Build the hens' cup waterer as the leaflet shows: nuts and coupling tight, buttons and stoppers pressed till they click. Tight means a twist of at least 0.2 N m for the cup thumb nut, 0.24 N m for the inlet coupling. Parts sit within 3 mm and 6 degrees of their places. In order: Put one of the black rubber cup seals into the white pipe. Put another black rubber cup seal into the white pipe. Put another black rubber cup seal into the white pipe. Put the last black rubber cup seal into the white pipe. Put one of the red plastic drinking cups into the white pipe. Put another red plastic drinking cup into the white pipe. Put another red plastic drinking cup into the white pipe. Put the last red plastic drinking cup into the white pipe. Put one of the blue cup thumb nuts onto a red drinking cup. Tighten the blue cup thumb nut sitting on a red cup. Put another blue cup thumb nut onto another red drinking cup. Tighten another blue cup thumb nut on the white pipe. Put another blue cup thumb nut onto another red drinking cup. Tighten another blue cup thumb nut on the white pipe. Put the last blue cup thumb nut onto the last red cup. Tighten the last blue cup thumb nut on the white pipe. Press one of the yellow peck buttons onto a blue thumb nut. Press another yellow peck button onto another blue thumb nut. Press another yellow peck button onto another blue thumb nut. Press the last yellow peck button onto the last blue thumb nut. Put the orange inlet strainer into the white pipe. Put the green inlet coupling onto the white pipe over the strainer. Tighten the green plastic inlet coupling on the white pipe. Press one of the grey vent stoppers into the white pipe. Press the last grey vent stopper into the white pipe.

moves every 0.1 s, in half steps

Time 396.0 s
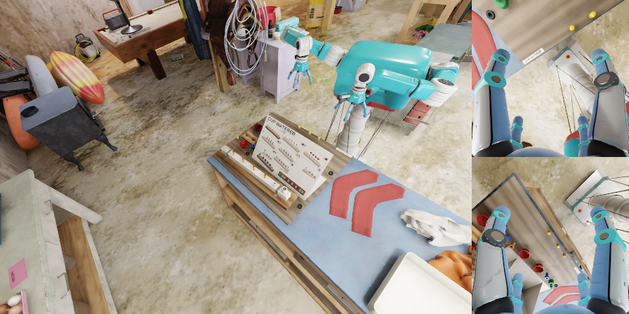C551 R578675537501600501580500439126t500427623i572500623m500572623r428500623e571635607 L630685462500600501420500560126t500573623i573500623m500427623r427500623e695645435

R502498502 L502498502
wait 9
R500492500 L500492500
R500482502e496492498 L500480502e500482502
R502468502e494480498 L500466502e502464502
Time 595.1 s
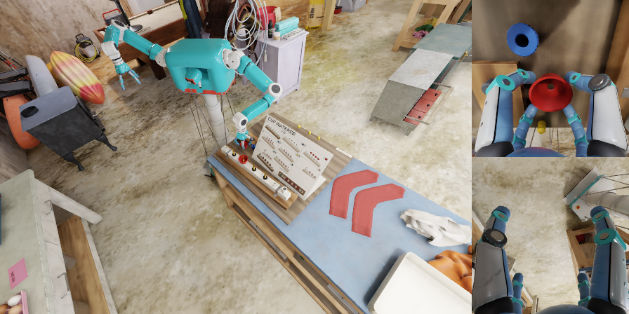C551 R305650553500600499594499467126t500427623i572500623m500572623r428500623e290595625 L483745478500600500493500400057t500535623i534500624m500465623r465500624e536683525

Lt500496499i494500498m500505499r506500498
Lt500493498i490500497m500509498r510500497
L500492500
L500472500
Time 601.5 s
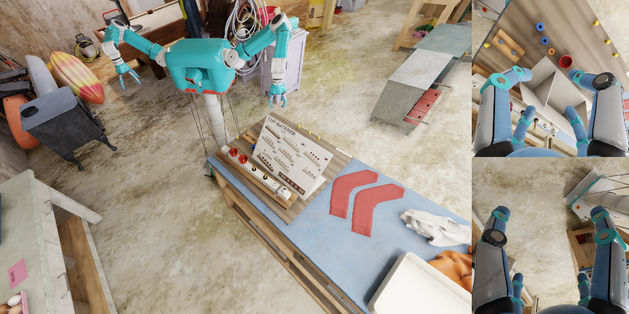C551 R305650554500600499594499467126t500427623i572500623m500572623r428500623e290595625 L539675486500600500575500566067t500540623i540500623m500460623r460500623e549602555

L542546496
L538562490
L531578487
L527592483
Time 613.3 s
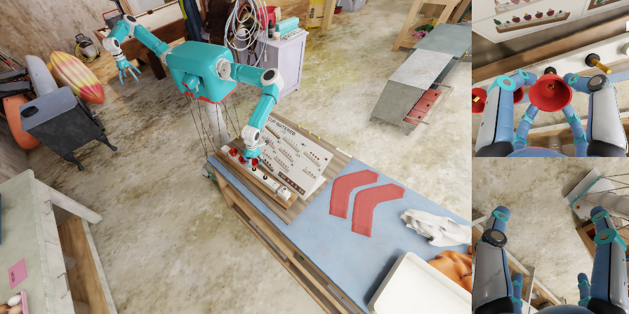C551 R300650568500600499581500442126t500427623i572500623m500572623r428500623e306595641 L498714416500600500594500466052t500533623i532500623m500467623r467500623e529633475

L500532500
L500534500
L500532502
L500528502
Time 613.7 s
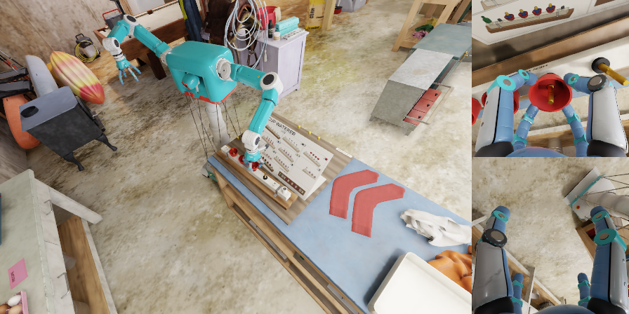C551 R300650568500600499581500442126t500427623i572500623m500572623r428500623e306595641 L497723416500600500594500466052t500533623i532500623m500467623r467500623e528637474

L502516500
hold
hold
L500498502
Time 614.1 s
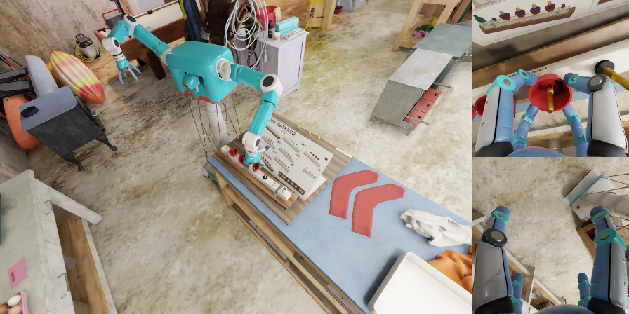C551 R300650568500600499581499442126t500427623i572500623m500572623r428500623e306595641 L498725416500600500594500466052t500533623i532500623m500467623r467500623e527639473

hold
hold
hold
L498496500
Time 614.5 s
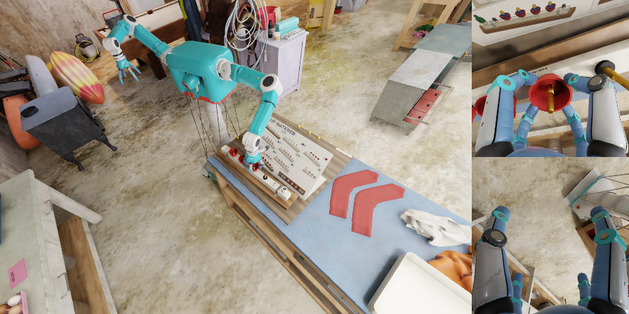C551 R300650568500600499581499442126t500427623i572500623m500572623r428500623e306595641 L498725416500600500594500466052t500533623i532500623m500467623r467500623e527639473

hold
Lt500494498i493501498r507501498
hold
hold
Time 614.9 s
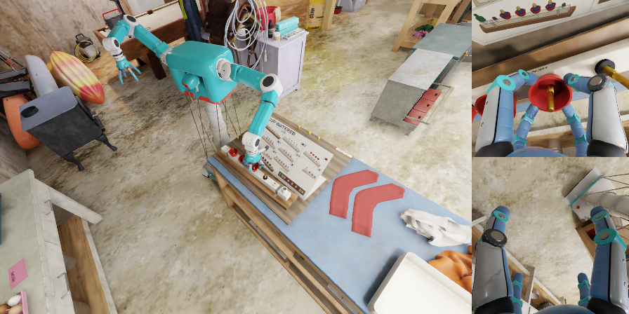C551 R300650568500600499581499442126t500427623i572500623m500572623r428500623e306595641 L497725416500600500594500466052t500532623i532500623m500467623r467500623e527639473

Lt500497499i495501499m500505499r505501499
Lt500499500i499500500m500501500r501500500
Lt500501500i501500500m500499500r499500500
L500492502t500503500i503500500m500497500r497500500
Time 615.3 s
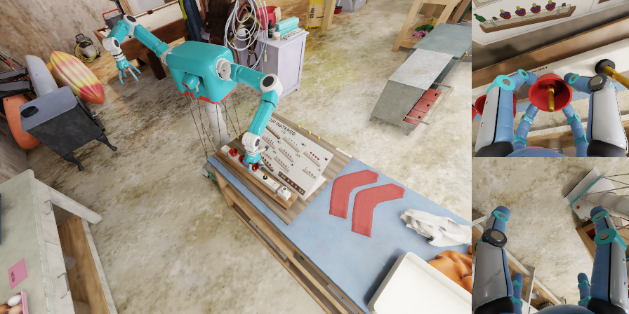C551 R300650568500600499581499442126t500427623i572500623m500572623r428500623e306595641 L497725416500600500594500466054t500533623i533500623m500466623r466500623e527639473

L500468502t500504500i504500500m500496500r496500500
L502442500t500506500i506500500m500494500r494500500
L502416502t500505500
L502398504500498500500i504500500
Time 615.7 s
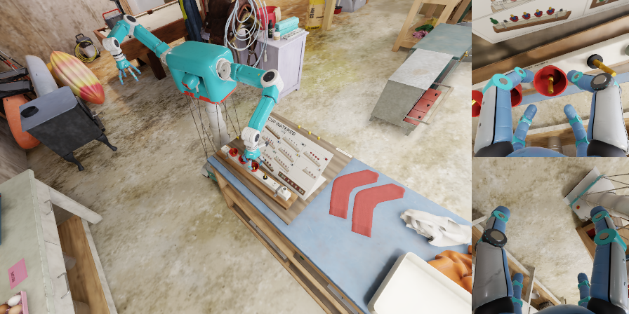C551 R300650568500600499581500442126t500427623i572500623m500572623r428500623e306595641 L497714416500600500594500466064t500539623i538500623m500461623r461500623e529633475

L508390506500494500500r498500500
L518392511500494500500
L539402520502494500500m500499500
L557418532502492500500
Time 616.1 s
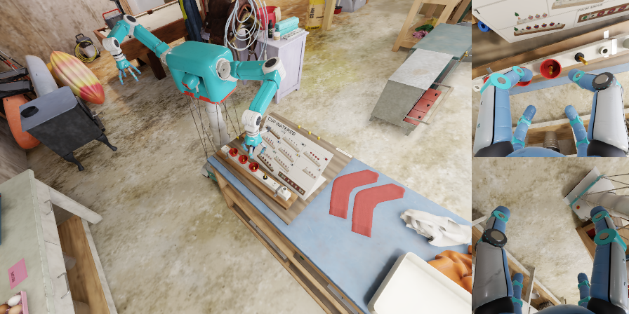C551 R300650568500600499581500442126t500427623i572500623m500572623r428500623e306595641 L502691418500600500595500470067t500540623i540500623m500460623r460500623e532621482

L576440543500492502500
L588460548500492502500e515438567
L594472550500492500500e511448564
L596480552500492500500e506454560
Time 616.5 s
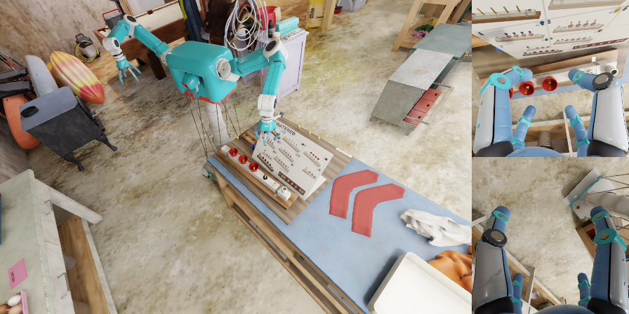C551 R300650568500600499581500442126t500427623i572500623m500572623r428500623e306595641 L520681428500600499597500476067t500540623i540500623m500460623r460500623e535607496

L596482552500492500500e504462556
L596482552500492500500
L594482552500492500500
L596482550500492500500
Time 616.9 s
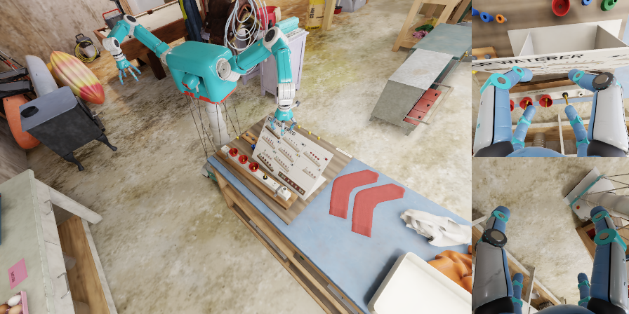C551 R300650568500600499581500442126t500427623i572500623m500572623r428500623e306595641 L541678440499600499598500482067t500540623i540500623m500460623r460500623e536600508

L596484550502492500500
L594492552502492500500
L582516551500492498500
L566546545500492498500e512514512
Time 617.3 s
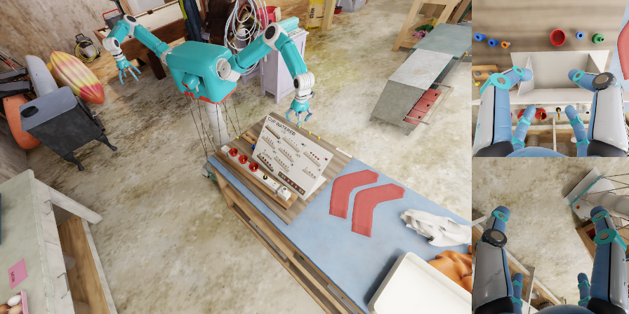C551 R300650568500600499581499442126t500427623i572500623m500572623r428500623e306595641 L561677451500600500599500489067t500540623i540500623m500460623r460500623e536598514

L539574532500492500500
L517596521500492500500
L503606514500492500500
L500608508500490500500
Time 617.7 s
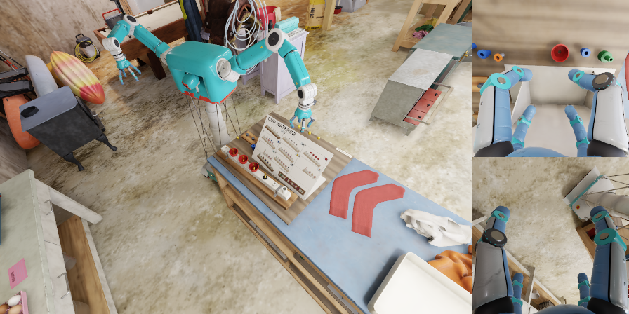C551 R300650568500600499581499442126t500427623i572500623m500572623r428500623e306595641 L567697457499600500600501495067t500540623i540500623m500460623r460500623e539604510

L506608504500490498500
L512606502500492498500
L516604497500492500500
L522598493500492500500
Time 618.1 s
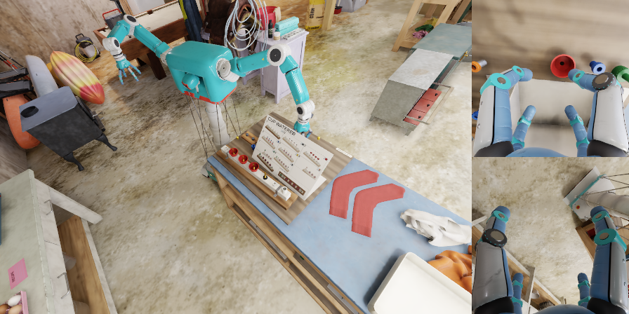C551 R300650568500600499581499442126t500427623i572500623m500572623r428500623e306595641 L569721457499600500600501501067t500540623i540500623m500459623r460500623e539615497

L522578493500494498500
L518554495498496498500
L510528500
hold
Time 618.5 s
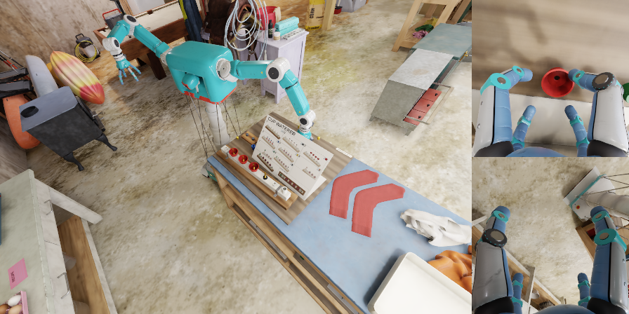C551 R300650568500600499581499442126t500427623i572500623m500572623r428500623e306595641 L573734456500600499600500504067t500540623i540500623m500459623r460500623e537626487

hold
hold
L502508492
L505518486
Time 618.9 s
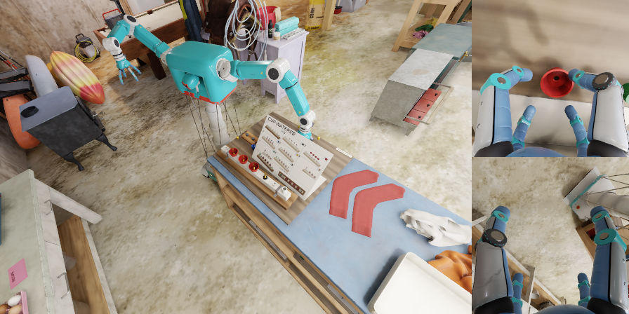C551 R300650569500600499581499442126t500427623i572500623m500572623r428500623e306595641 L573735455500600499600500504067t500540623i540500623m500459623r460500623e536627486

L505528486e495536480
L504532490e497536486
L502530496
L502524498
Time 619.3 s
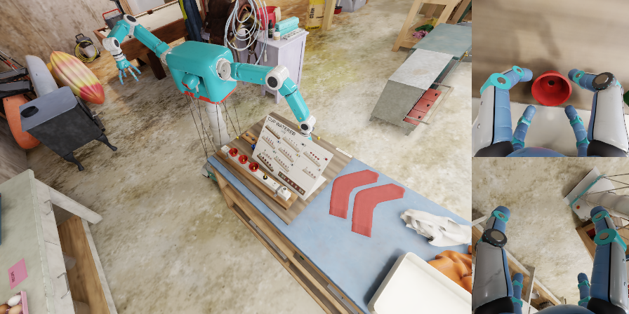C551 R300650568500600499581499442126t500427623i572500623m500572623r428500623e306595641 L574742453500600499600500504067t500540623i540500623m500459623r460500623e535634482

L500514498
L500504500
hold
hold
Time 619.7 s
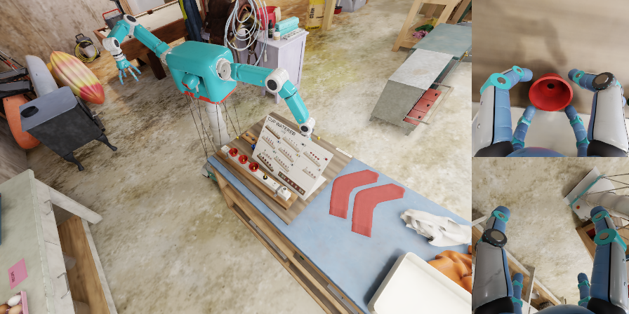C551 R300650568500600499581499442126t500427623i572500623m500572623r428500623e306595641 L574744453500600499600500504067t500540623i540500623m500459623r460500623e535636482

Lt500496500i496500500m500504500r504500500
Li495500500m500505500r505500500
Lt500495500
Lt500496500i495500500m500505500r505500500
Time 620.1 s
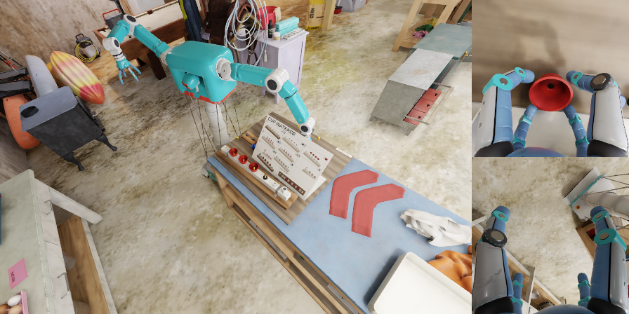C551 R300650568500600499581499442126t500427623i572500623m500572623r428500623e306595641 L574744453500600499600500504060t500537623i537500623m500463623r463500623e535636482

Lt500499500i499500500m500501500r501500500
Lt500496500i493500499m500507499r506500499
Lt500497500i497500500m500503500r503500500
Li495500499m500504499r505500499
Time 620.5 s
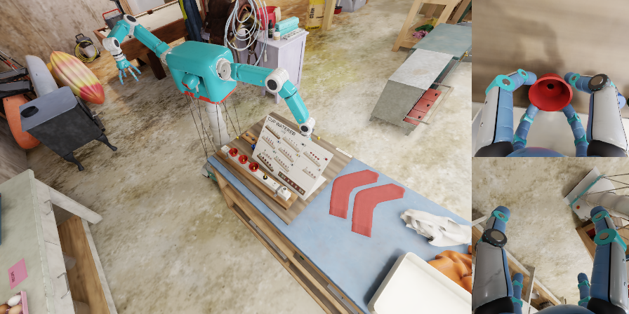C551 R300650568500600499581499442126t500427623i572500623m500572623r428500623e306595641 L574744453500600499600500504054t500534623i533500623m500466623r466500623e535636482

Lt500495498i492500498m500508498r508500498
hold
L500494500
L500472502t500496499
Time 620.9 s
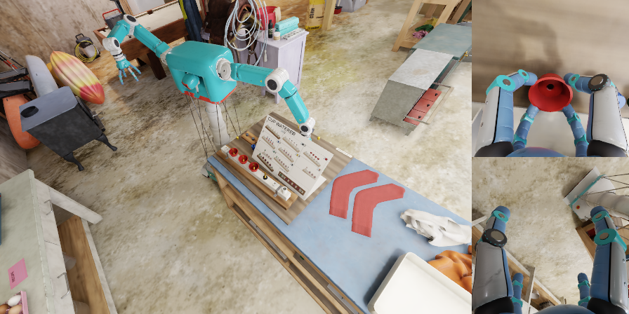C551 R300650568500600499581500442126t500427623i572500623m500572623r428500623e306595641 L574744453500600499600500504052t500533622i532500623m500468623r467500623e535636482

L500446502
L502420502
L500404502502500502500
L500394502
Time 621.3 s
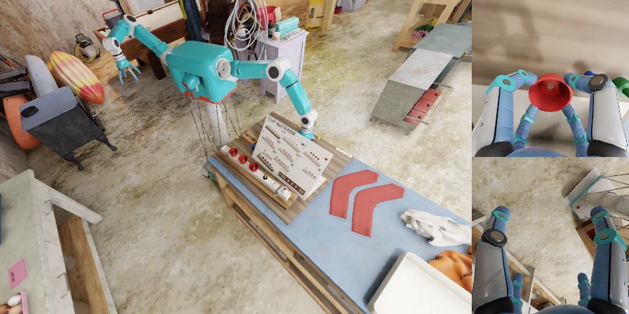C551 R300650568500600499581500442126t500427623i572500623m500572623r428500623e306595641 L574728453500600500600500505052t500533622i532500623m500468623r467500622e537623489

L502392502
L502394502
L500394500500500500500
L500394500
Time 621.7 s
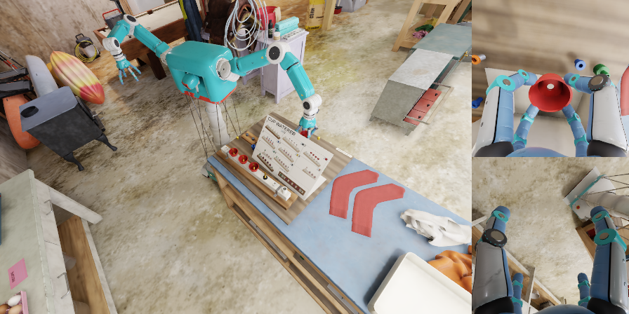C551 R300650568500600499581500442126t500427623i572500623m500572623r428500623e306595641 L574705453500600500600500505052t500533622i532500623m500468623r467500622e539610501

L500394500
L494396496e494466538
L483400487e493474530
L465414467
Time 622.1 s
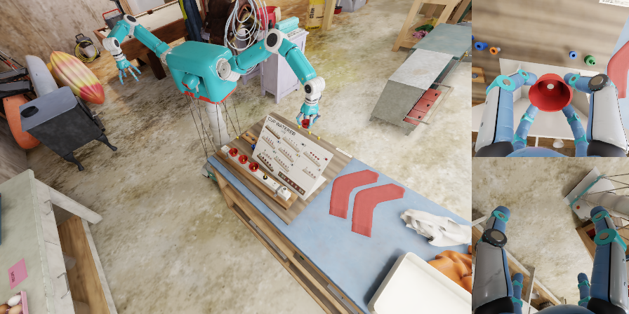C551 R300650569500600499581500442126t500427623i572500623m500572623r428500623e306595641 L573685452500600500600500505052t500533622i532500623m500468623r467500622e537602509

L448434452
L434462441
L425484433
L421496431
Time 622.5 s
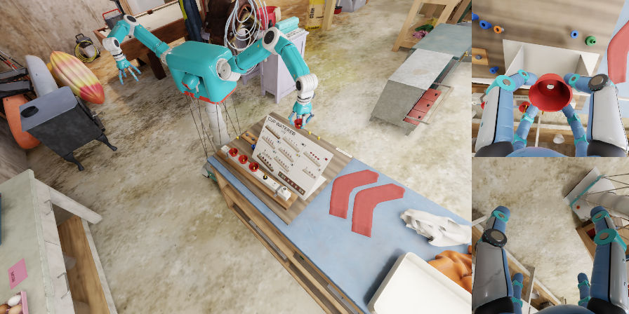C551 R300650568500600499581500442126t500427623i572500623m500572623r428500623e306595641 L560673441500600500600500505052t500533622i532500623m500468623r467500622e535600505

L423500431
L423504431
L423510433
L423520435
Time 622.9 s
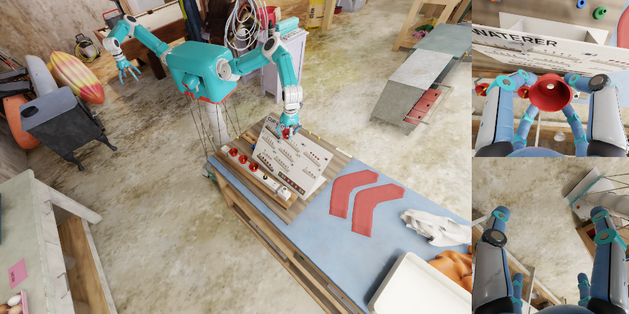C551 R300650568500600499581499442126t500427623i572500623m500572623r428500623e306595641 L541675423500600500600500505052t500533622i532500623m500468623r467500622e534607495

L427532437
L434548441
L438560446
L444570454
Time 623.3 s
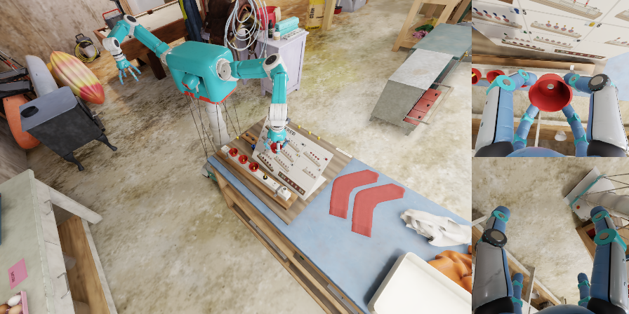C551 R300650568500600499581499442126t500427623i572500623m500572623r428500623e306595641 L527683412500600500600500505052t500533622i532500623m500468623r467500622e532622482

L448576458e476562449
L450578460e470560451
L452574462e466556455
L463560471e471550465
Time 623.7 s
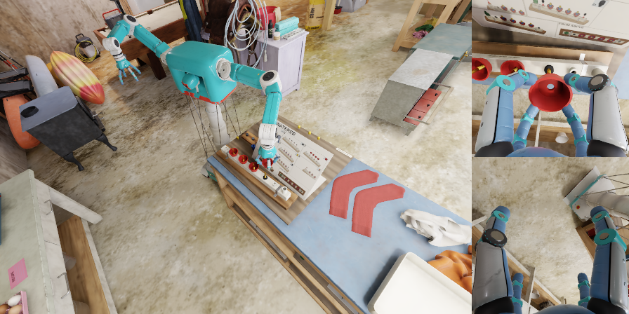C551 R300650568500600499581499442126t500427623i572500623m500572623r428500623e306595641 L515703402500600500600500505052t500533622i532500623m500468623r467500622e526636472

L475540479e477536475
L488520490
hold
hold
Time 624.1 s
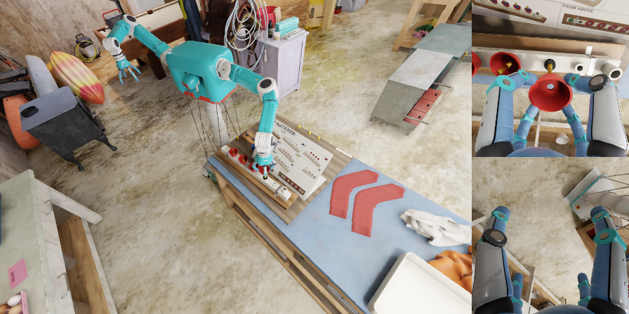C551 R300650568500600499581499442126t500427623i572500623m500572623r428500623e306595641 L511709398500600499600500505052t500533622i532500623m500468623r467500622e522640469

hold
hold
hold
L504496502
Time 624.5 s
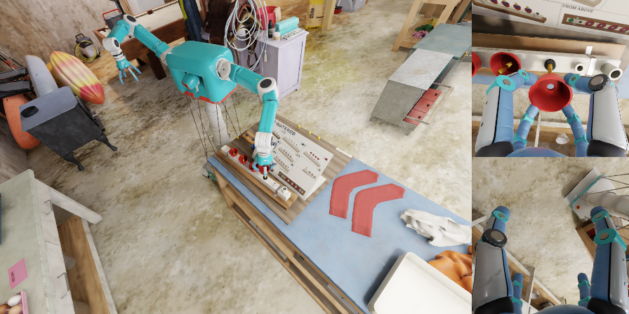C551 R300650568500600499581499442126t500427623i572500623m500572623r428500623e306595641 L511709399500600499600500505052t500533622i532500623m500468623r467500622e523640469

hold
hold
L500498500
hold
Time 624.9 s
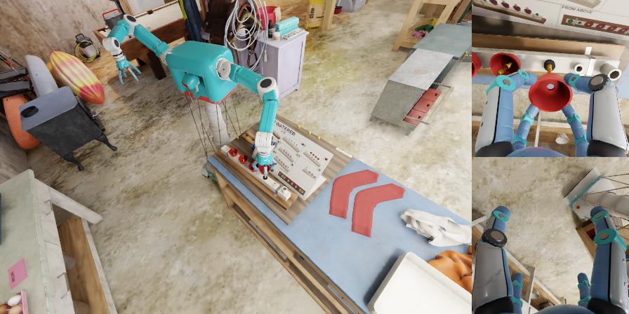C551 R300650568500600499581500442126t500427623i572500623m500572623r428500623e306595641 L511709399500600499600500505052t500533622i532500623m500468623r467500622e523640469

L502506504
L504518512
L507524514
L504522508
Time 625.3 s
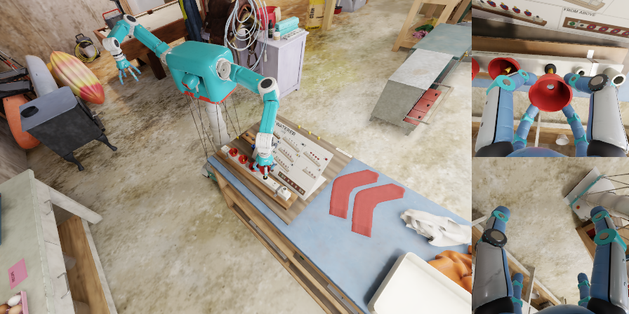C551 R300650568500600499581499442126t500427623i572500623m500572623r428500623e306595641 L512712400500600499600500505052t500533622i532500623m500468623r467500622e524641470

L502524502
L500530500
L500532500
L500532500
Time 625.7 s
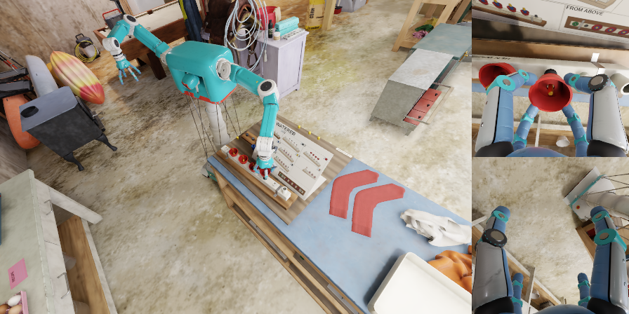C551 R300650568500600499581500442126t500427623i572500623m500572623r428500623e306595641 L512719400500600499600500505052t500533622i532500623m500468623r467500622e523644469

L500532500
L500532500
L500522500
hold
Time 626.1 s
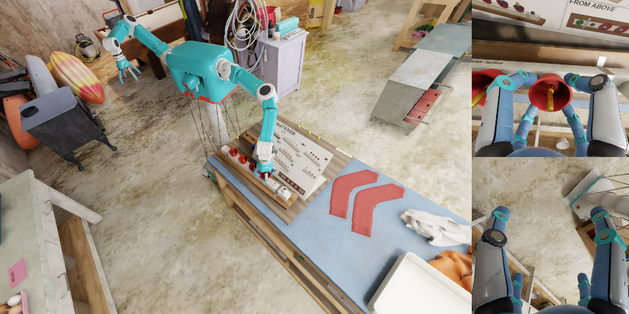C551 R300650568500600499581499442126t500427623i572500623m500572623r428500623e306595641 L512726400500600499600500505052t500533622i532500623m500468623r467500622e522648468

hold
L500498502
hold
Lt500498500i496501499m500503499r504501499
Lt500501500i500500501m500501500r501500500
Lt500502500i502500500m500498500r498500500
L500496500t500503500i503500500m500497500r497500500
L500482500t500504500i504500500m500496500r496500500
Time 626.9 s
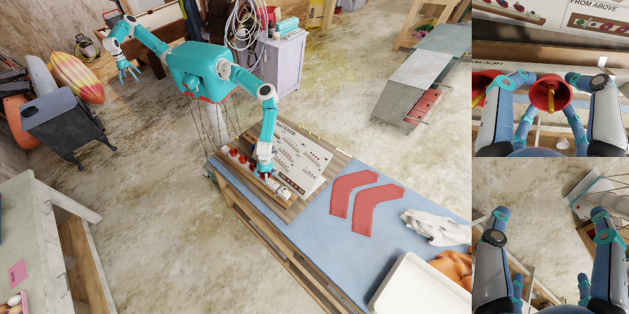C551 R300650568500600499581499442126t500427623i572500623m500572623r428500623e306595641 L512726400500600499600500505056t500535623i534500623m500466623r466500623e522648468

L502458502t500502500i503500500
L502436502500504500500t500502500i503500500m500497500r497500500
L500420502500514500500
L496418508500536498500t500502500i502500500m500498500
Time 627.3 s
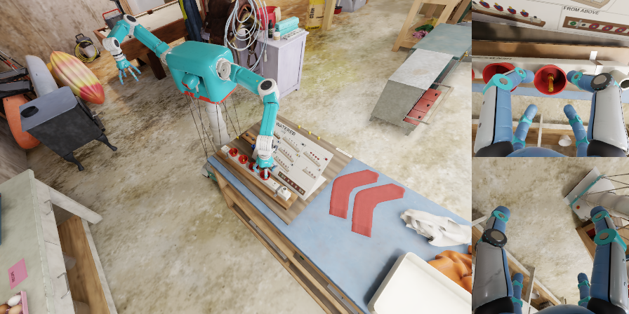C551 R300650568500600499581500442126t500427623i572500623m500572623r428500623e306595641 L512713400500600499600500500062t500538623i538500623m500463623r462500623e524641470

L493422518498566496500
L485434531498588496500
L478450543498598496500i501500500
L470470555498600494500r499500500
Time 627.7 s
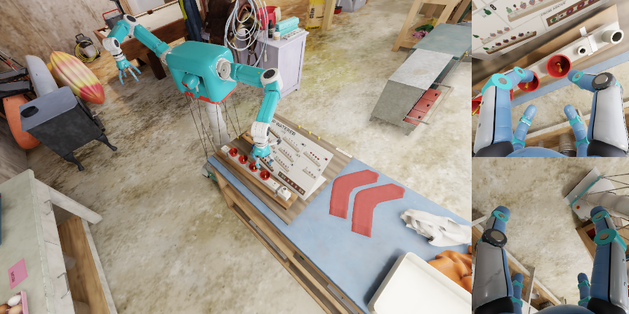C551 R300650568500600499581500442126t500427623i572500623m500572623r428500623e306595641 L509699406502600498582497442064t500539623i539500623m500462623r462500623e529631475

L464488561498598494500
L463504566500600494500
L463512566502600492500
L463516566502598492500
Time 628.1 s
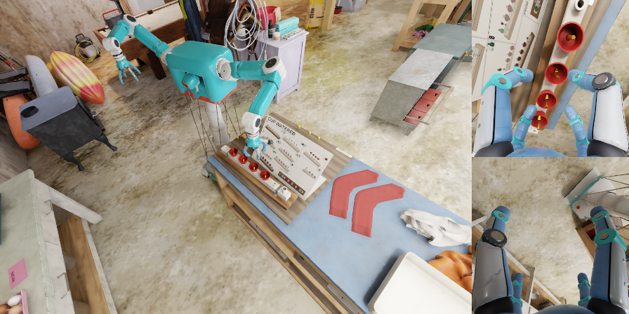C551 R300650568500600499581500442126t500427623i572500623m500572623r428500623e306595641 L501700420504600495519494402064t500539623i539500623m500462623r461500623e532622482

L463516566502600492500
L465518565502600492500
L463518566502598490500
L463516566504598490500
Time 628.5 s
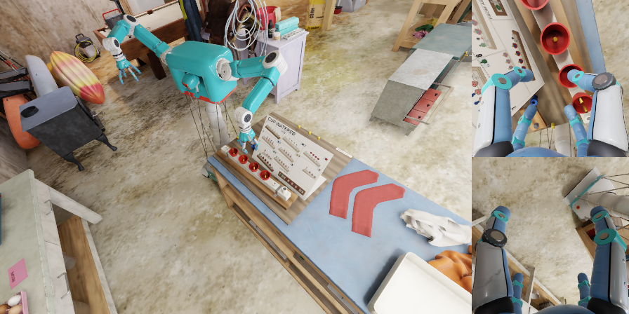C551 R300650568500600499581500442126t500427623i572500623m500572623r428500623e306595641 L492704435507599493446497416064t500539623i539500623m500462623r461500623e533617486

L463516566504598490500
L467520565504600488500
L471522565505598486500
L479528565505598486500
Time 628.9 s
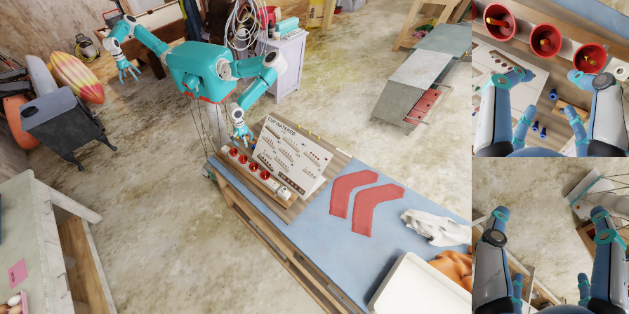C551 R300650568500600499581500442126t500427623i572500623m500572623r428500623e306595641 L486708447509599490406505467064t500539623i539500623m500462623r461500623e533617486

L491538564507598486500
L506546558507598486500
L522550549507598486500
L534552541507598484500
